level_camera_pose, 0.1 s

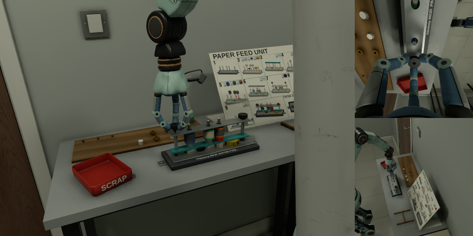R -25 244 635, 0 100 0, -16 0 -99, 22, tips 0 -19 146, 18 9 146, -15 9 146. Base. Camera 357, -2 34 94, 100 7 0
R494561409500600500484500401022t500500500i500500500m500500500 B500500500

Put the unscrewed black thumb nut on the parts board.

R494561409500600500484500401007t500513494i484491492m516492491
